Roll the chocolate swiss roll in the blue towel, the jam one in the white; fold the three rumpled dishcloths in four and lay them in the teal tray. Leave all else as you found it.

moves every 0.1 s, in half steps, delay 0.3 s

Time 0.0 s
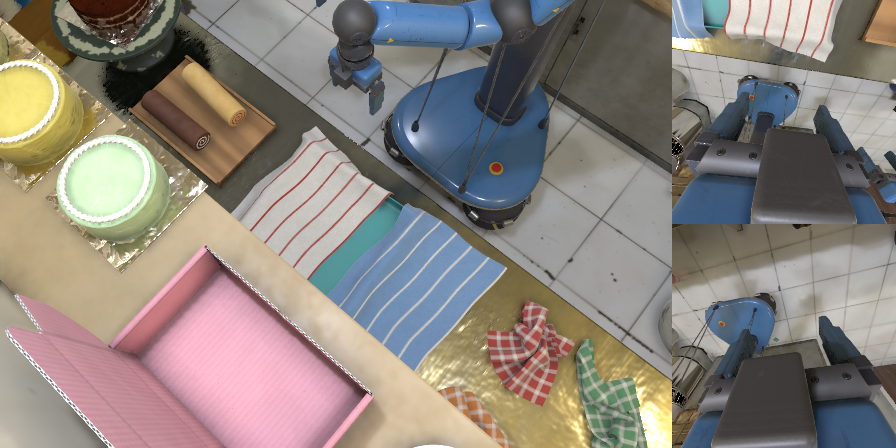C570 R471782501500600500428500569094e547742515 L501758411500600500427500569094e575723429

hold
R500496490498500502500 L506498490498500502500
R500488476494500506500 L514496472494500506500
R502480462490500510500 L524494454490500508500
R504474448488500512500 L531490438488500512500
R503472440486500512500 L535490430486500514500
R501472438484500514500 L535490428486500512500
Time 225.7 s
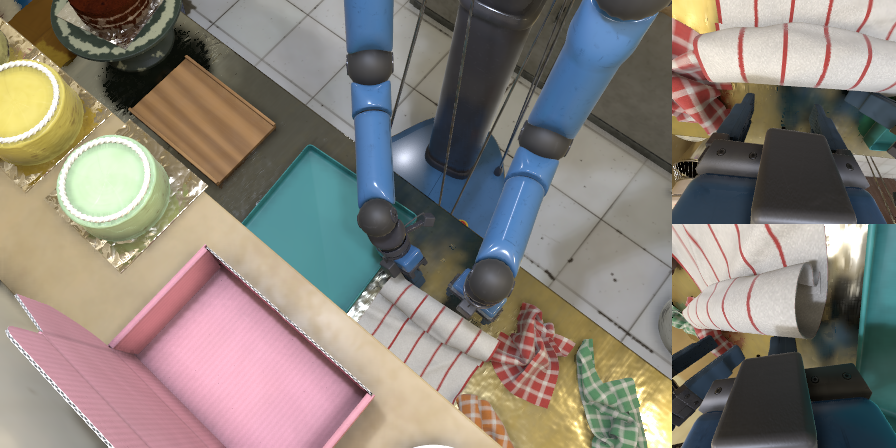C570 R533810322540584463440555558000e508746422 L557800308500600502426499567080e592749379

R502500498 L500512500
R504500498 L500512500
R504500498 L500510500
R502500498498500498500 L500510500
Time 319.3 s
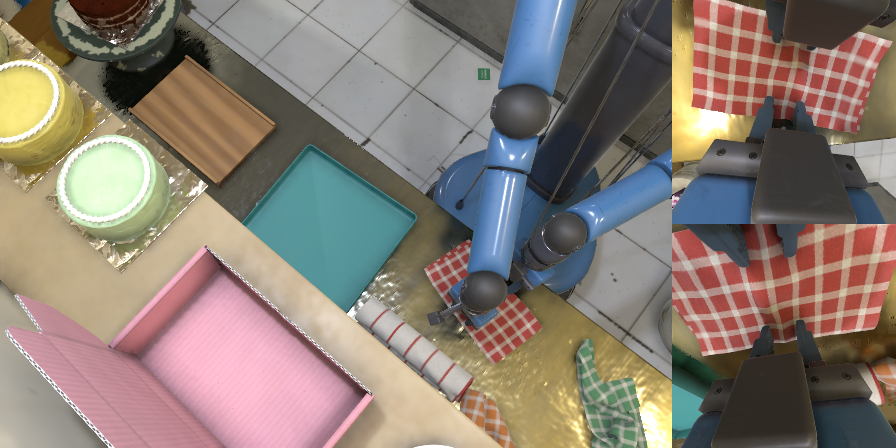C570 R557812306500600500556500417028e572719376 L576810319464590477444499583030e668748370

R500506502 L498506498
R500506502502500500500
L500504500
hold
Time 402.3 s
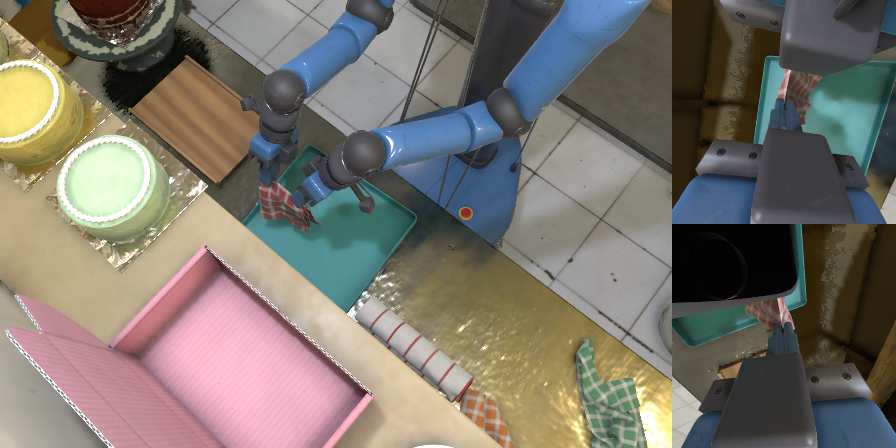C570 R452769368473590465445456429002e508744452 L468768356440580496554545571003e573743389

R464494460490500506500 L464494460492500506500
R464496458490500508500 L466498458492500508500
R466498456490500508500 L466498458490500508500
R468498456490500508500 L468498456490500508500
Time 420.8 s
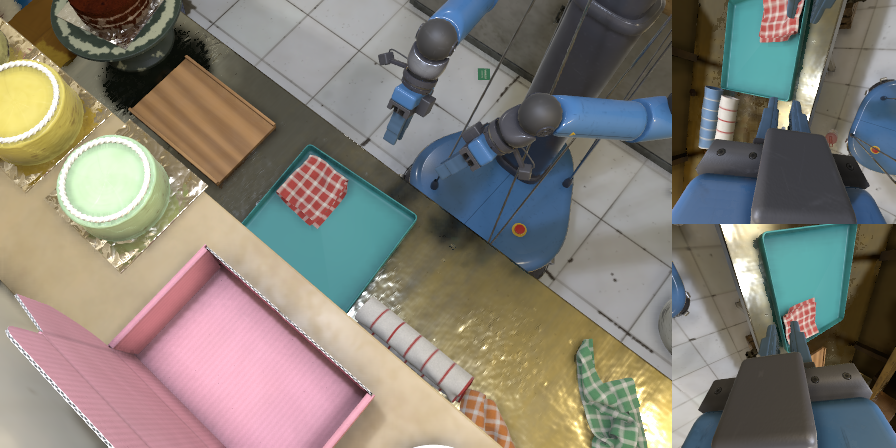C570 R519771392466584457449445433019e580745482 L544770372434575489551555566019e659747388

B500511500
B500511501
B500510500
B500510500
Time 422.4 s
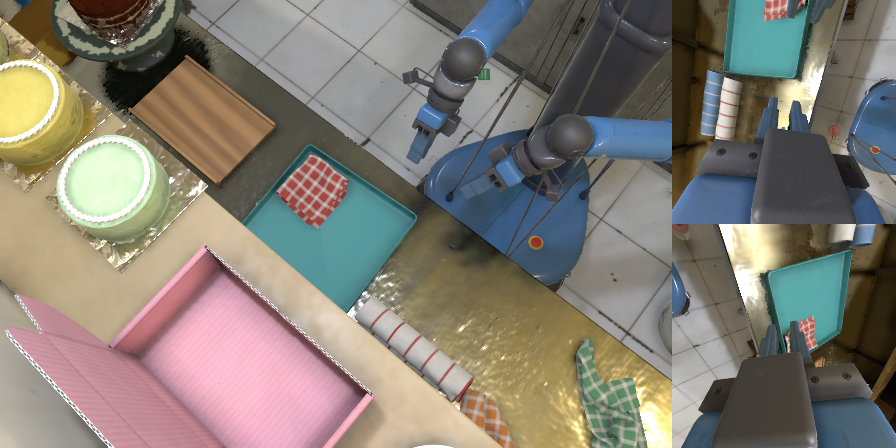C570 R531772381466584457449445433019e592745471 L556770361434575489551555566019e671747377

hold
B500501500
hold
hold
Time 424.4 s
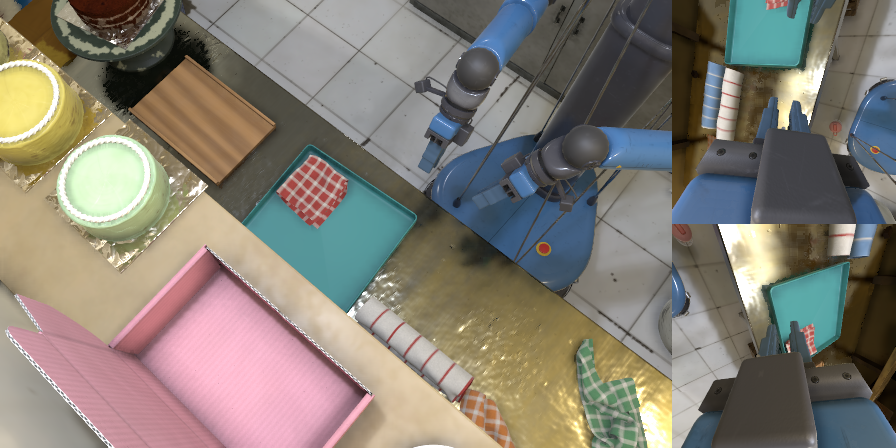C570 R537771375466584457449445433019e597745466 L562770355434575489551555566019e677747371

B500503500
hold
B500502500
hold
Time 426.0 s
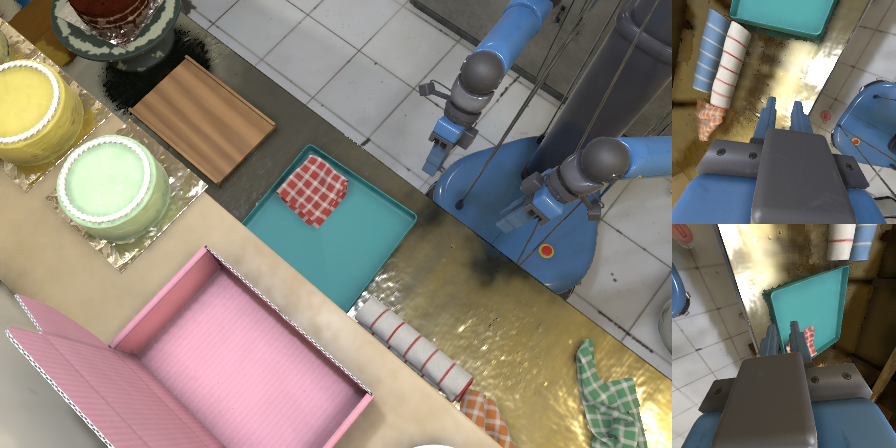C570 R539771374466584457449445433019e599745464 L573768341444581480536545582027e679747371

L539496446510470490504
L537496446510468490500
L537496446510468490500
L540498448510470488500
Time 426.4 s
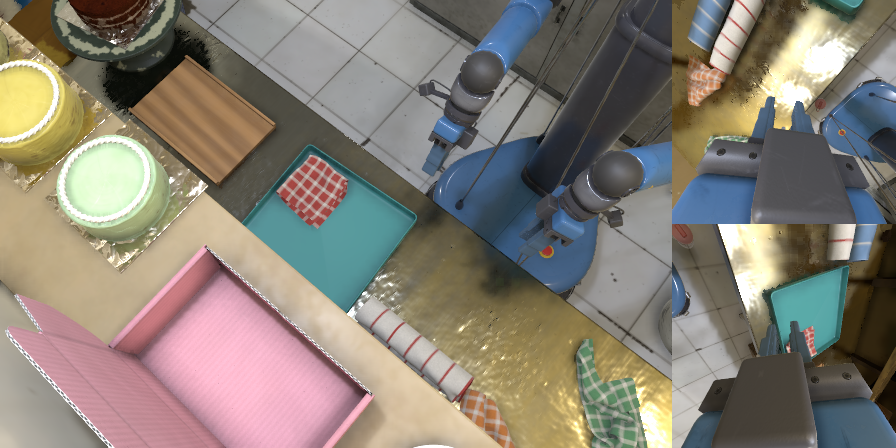C570 R539771374466584457449445433019e599745464 L582767329457587475519536591031e675748372

L540500448508470488503
L537500446508468490500
L537500446510468492500
L537500446508468498500
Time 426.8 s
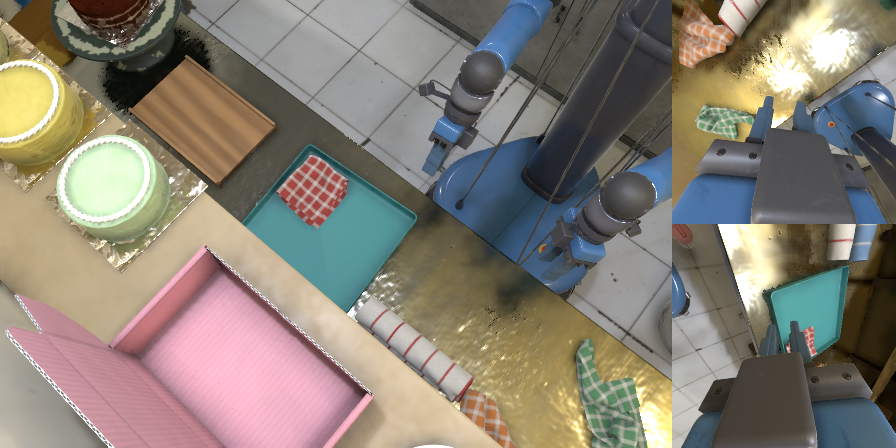C570 R539771374466584457449445433019e599745464 L590767317470592473500528596034e669748371

L535502446506468502500
L533502446506468504500
L534502448508468504500
L534502448508468504500
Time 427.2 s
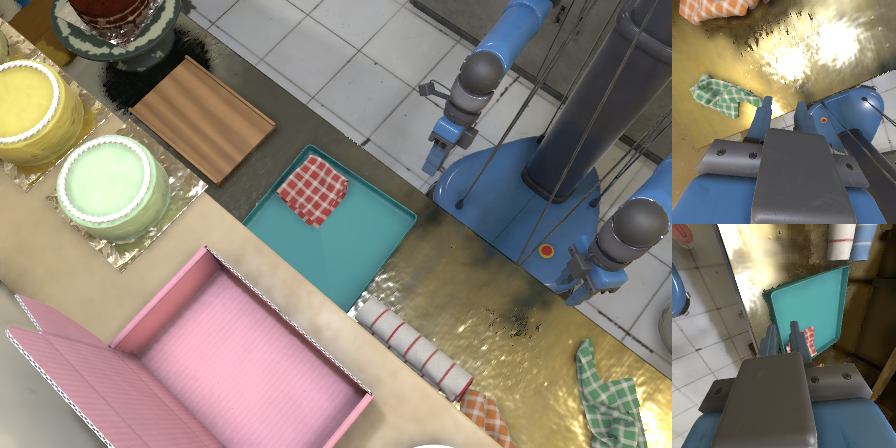C570 R538772374466584457449445433019e599745464 L599767305480594473477522595034e664749368

L533502446506466504500
L532506446506466504500
L531506444506468506500
L533506444506468506500
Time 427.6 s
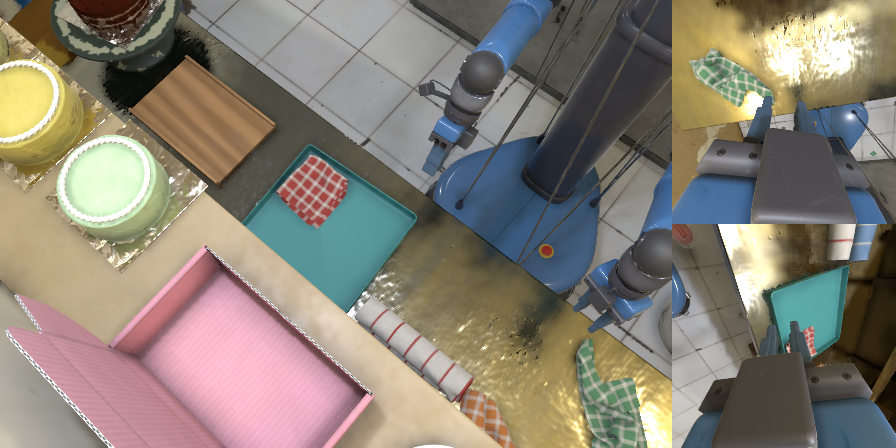C570 R539771374466584457449445433019e599745464 L606768293483595475454515587034e660748364

L533506446508468504500
L532508446508468504500
L530508446506468504500
L528508450506470504500
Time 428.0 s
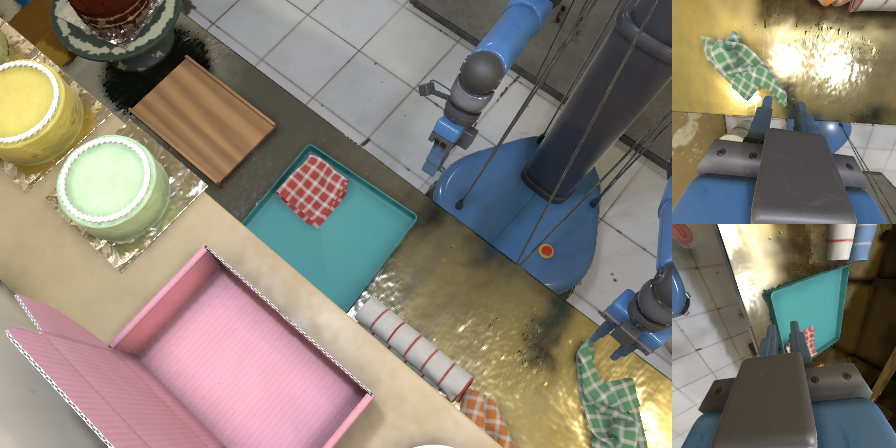C570 R539771374466584457449445433019e599745464 L613769280485596476433508573034e658748358

L526508456506474504500
L520506466504480502500
L514504476502486502500
L506502488500492500500
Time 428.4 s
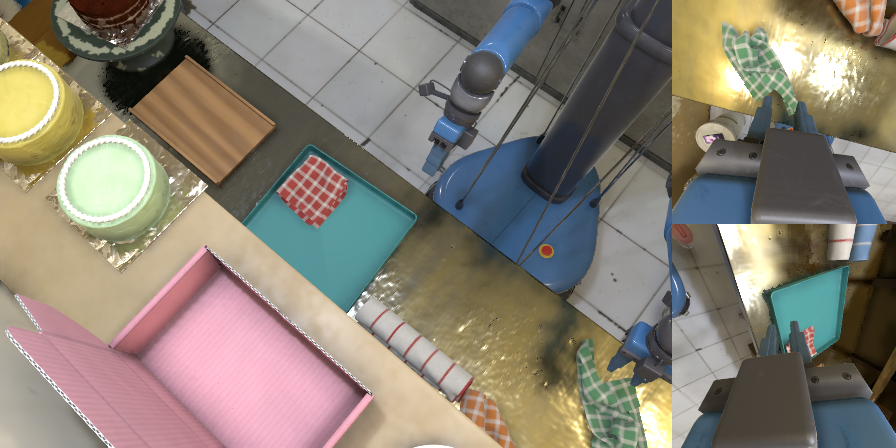C570 R539772374466584457449445433019e599745464 L620771269487597478417502556034e656747350

L502500496
L500498500500500500500
hold
L500502502
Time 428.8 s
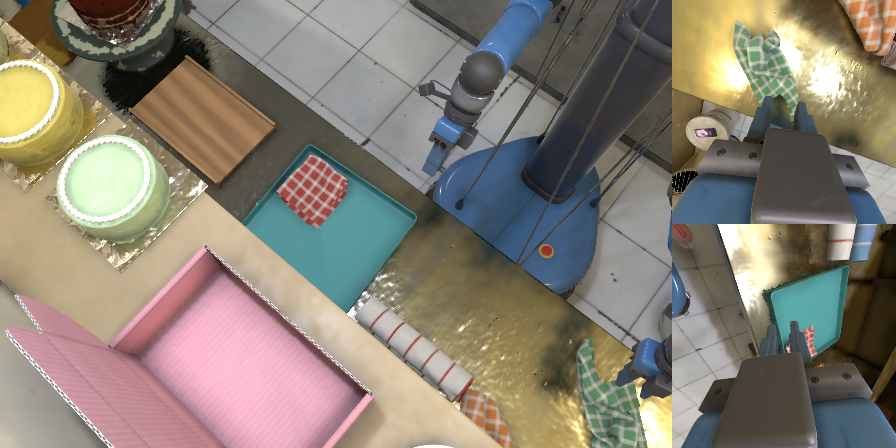C570 R539771373466584457449445433019e599745464 L622772264489597479412500548034e655746346

L498510512502498498500
L496518524506498496500
L494526536510498496500
L492532544512496496500
L492534548512494494500
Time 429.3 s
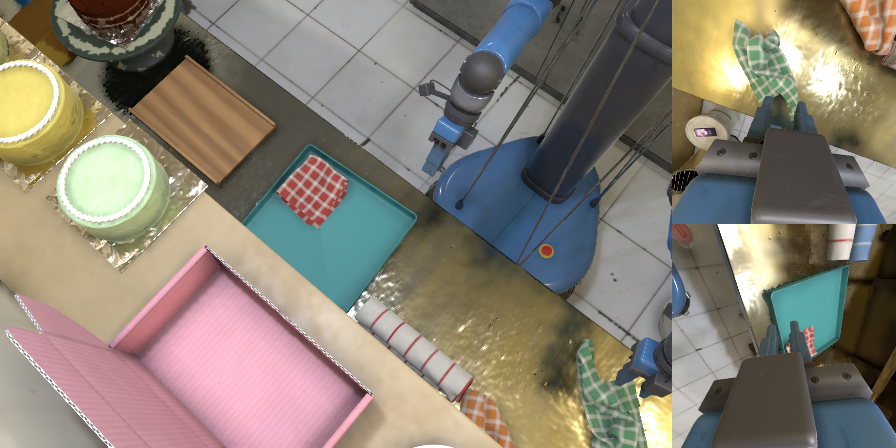C570 R539771373466584457449445433019e599745464 L622773265489597479412500547034e655746347

L492536550512494494500
L492536550512496494500
L492534548512496494500
L492532544512496496500
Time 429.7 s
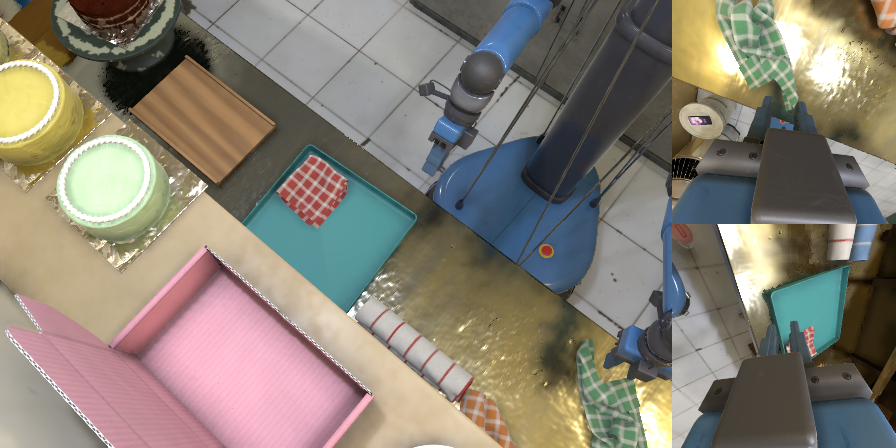C570 R539772374466584457449445433019e599745464 L621780274493599487411500545034e656747351

L494528538510496496500
L496522530508498496500
L496516522506498498500
L498508512
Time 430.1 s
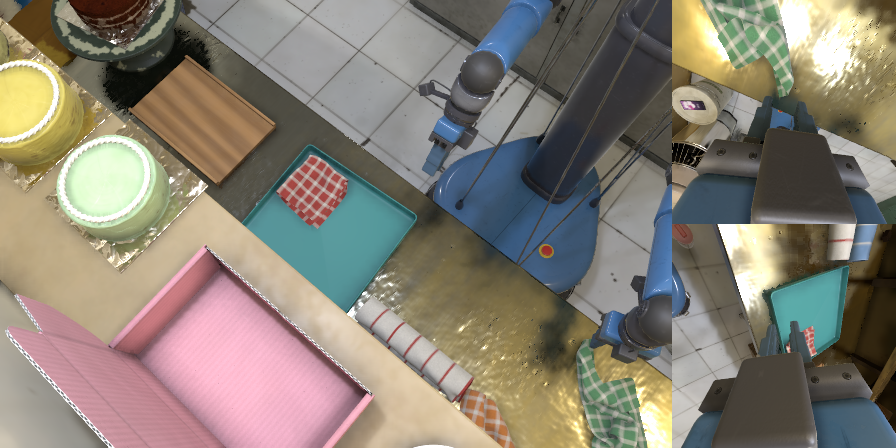C570 R539771374466584457449445433019e599745464 L619787285498600496409500542034e657748356

hold
hold
hold
hold
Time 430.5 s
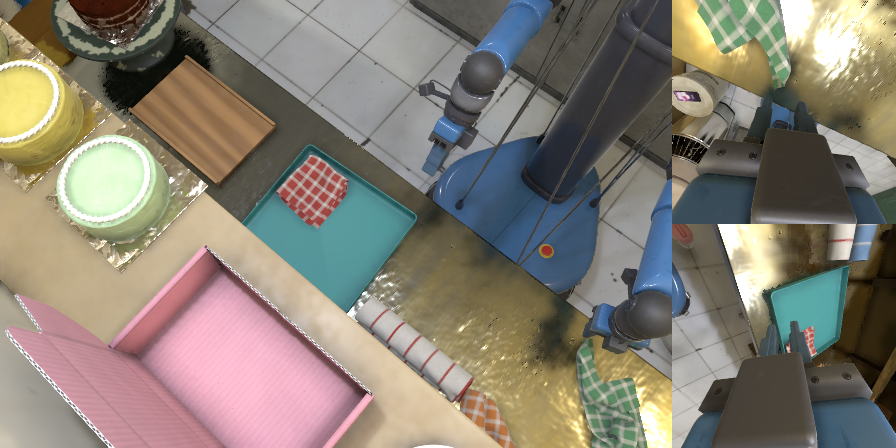C570 R539772374466584457449445433019e599745464 L618791290500600500408500540034e658748358

L500504496500494500500
L500512494500486500497
L500522494500480500500
L500528492500476500500
L500530492500474500500
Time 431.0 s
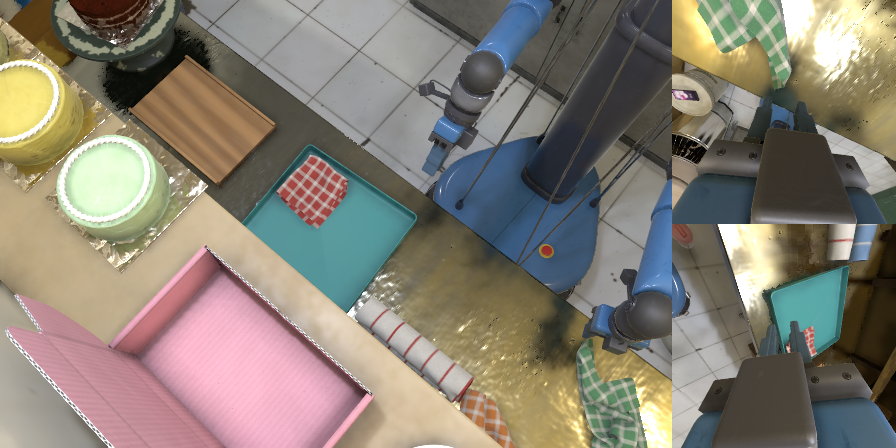C570 R539771374466584457449445433019e599745464 L618792289500600500407500537034e658748357

L502532494500474500500
L502536498500474500500
L500538500500478500500
L500538500498488500497
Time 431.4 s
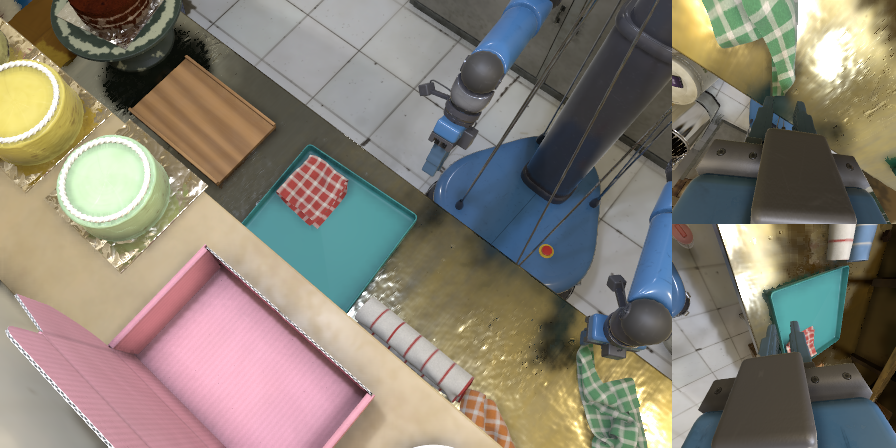C570 R539771374466584457449445433019e599745464 L618798288500600500402500519031e657748357

L500534500
L500528500500500500500
L500522500
hold
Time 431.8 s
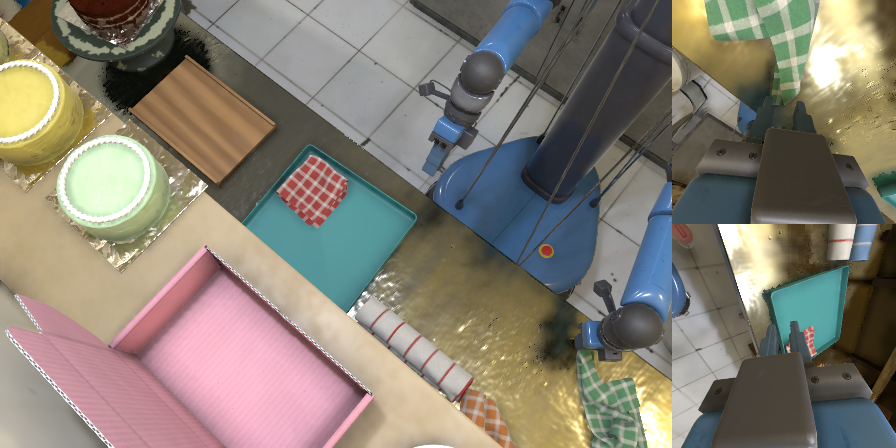C570 R539771374466584457449445433019e599745464 L618807287500600500400500506030e657748357

L500502500
hold
hold
L500500500
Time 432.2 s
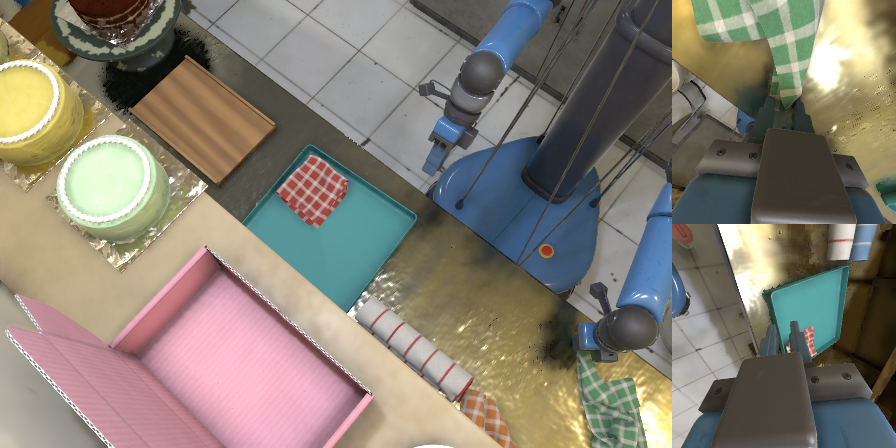C570 R539771374466584457449445433019e599745464 L618810287500600500400500506028e657748357

L500504500
L500506500
L500504500
L500504500500500500487
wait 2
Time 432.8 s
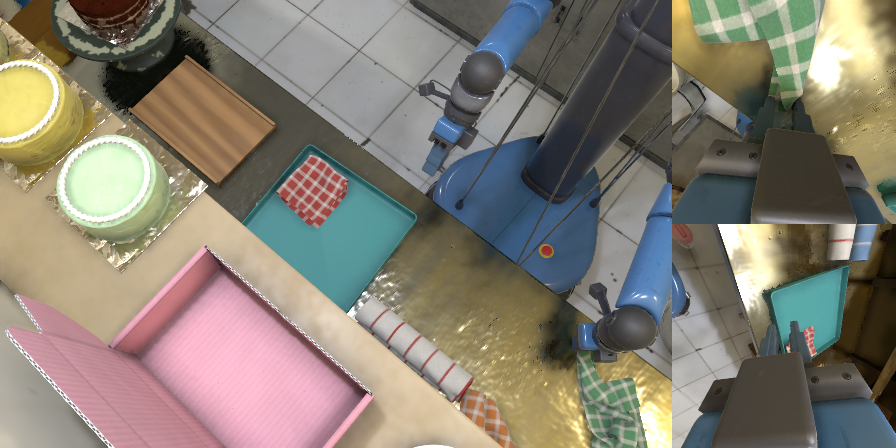C570 R539772374466584457449445433019e599745464 L618811287500600500400500507028e657748357

hold
L500502500
L500504500
L500506502
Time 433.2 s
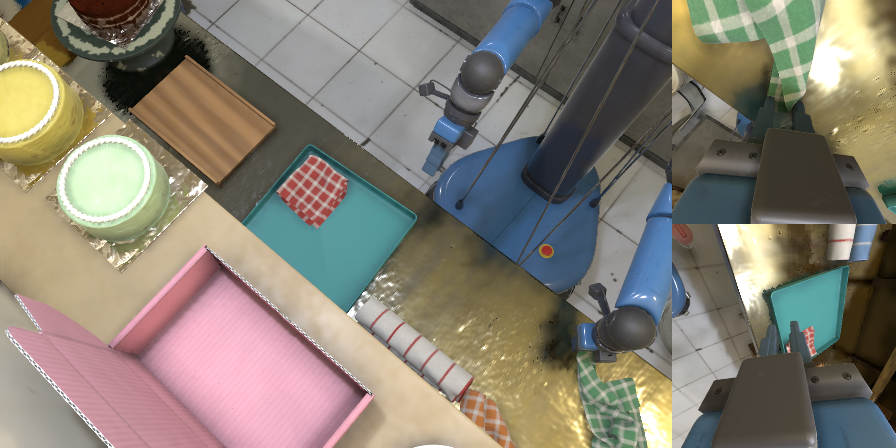C570 R539771374466584457449445433019e599745464 L618812287500600500400500507022e657748357

hold
L500504500500500500493
L502504500500500500493
L502506500
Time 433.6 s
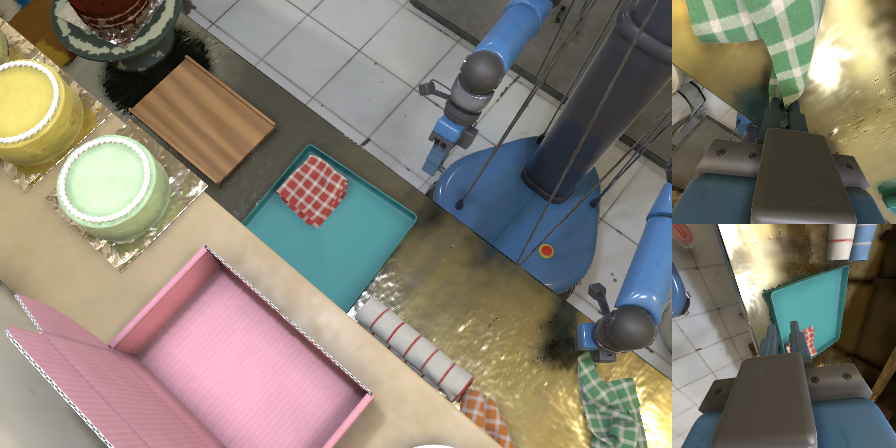C570 R539771374466584457449445433019e599745464 L618812287500600500400500506015e657748357

L500506500502500500495
hold
L502504500
hold
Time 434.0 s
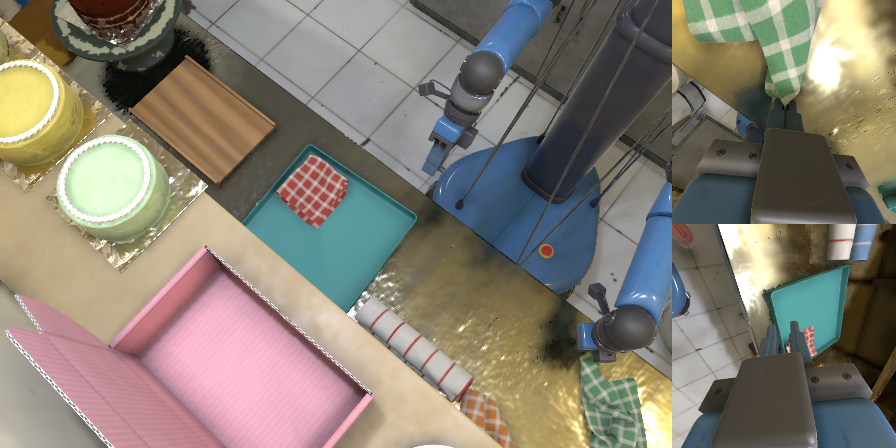C570 R539772374466584457449445433019e599745464 L618812287500600500400500507002e657748357

hold
L500506502
hold
hold
L500492500498502502500
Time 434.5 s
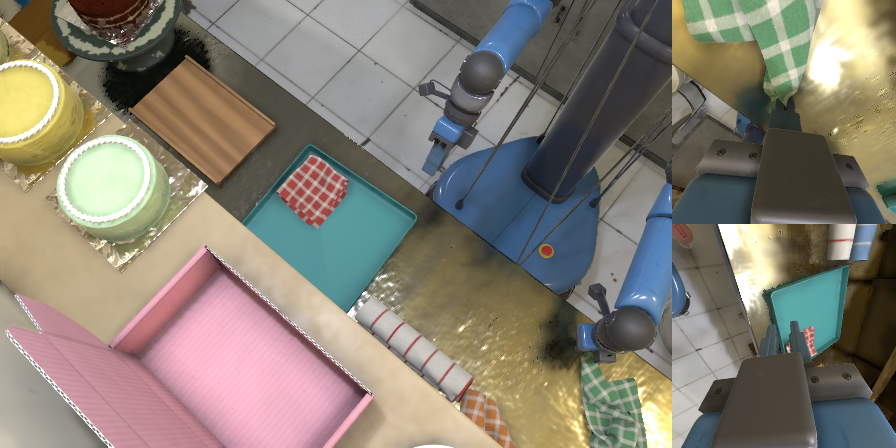C570 R539772374466584457449445433019e599745464 L618812287500600500400500507002e657748356

L498476500498506502500
L496460500496508500500
L494450500494510500500
L494454500494518502500
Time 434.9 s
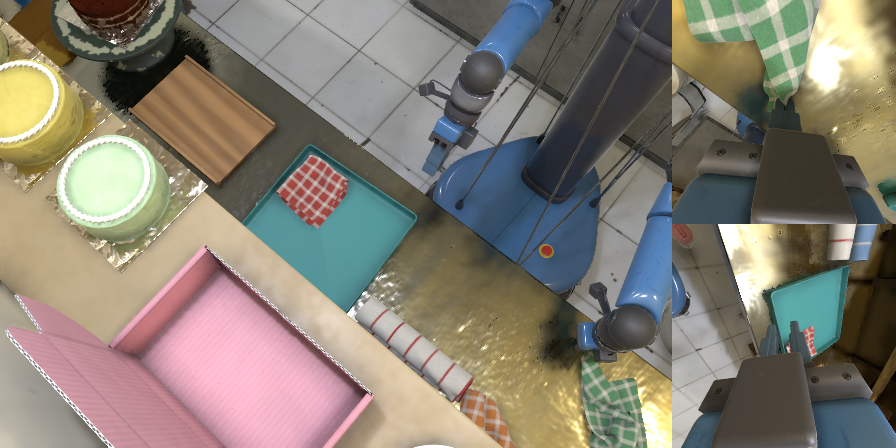C570 R539772374466584457449445433019e599745464 L618811287500600499400500508002e657748357

L494460498496524502500
L494464498496528500500
L492464500494530500500
L490466500494528500500
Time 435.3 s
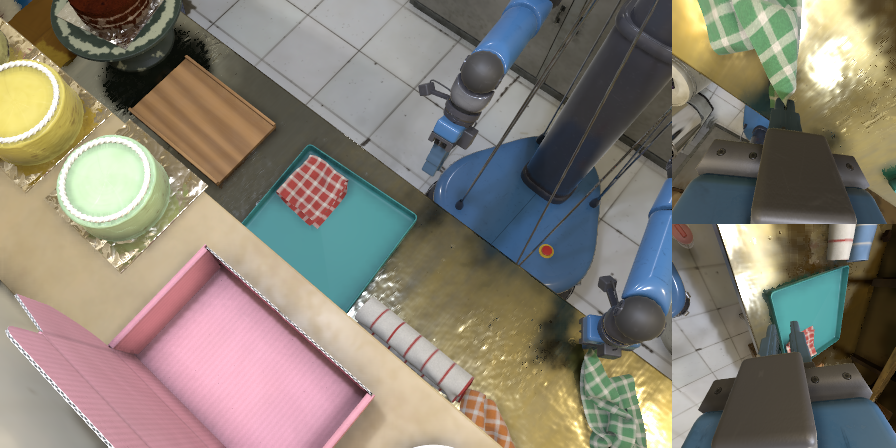C570 R539771374466584457449445433019e599745464 L617801287498600495402499519002e658748359

L492466502494528500500
L492466502494528502500
L490470502494528502500
L490472502494528500500
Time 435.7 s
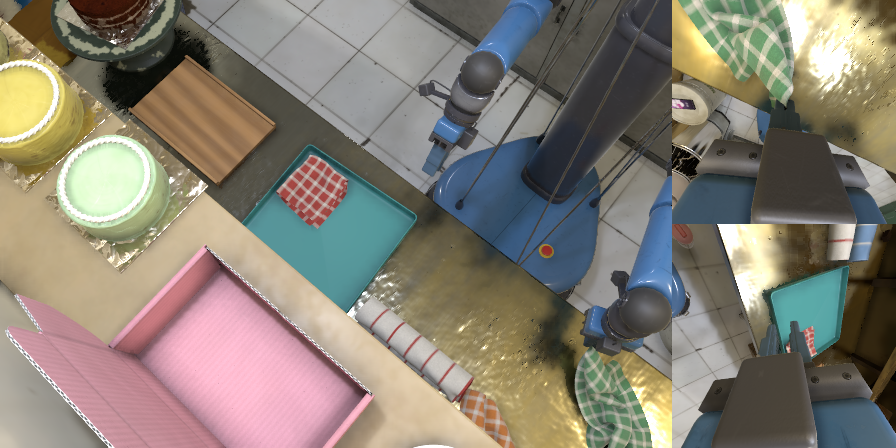C570 R539772373466584457449445433019e599745464 L615793287497600491408501540002e658748359

L490474504494528500500
L488476504494528502500
L488480504496528502500
L488482504496528500500
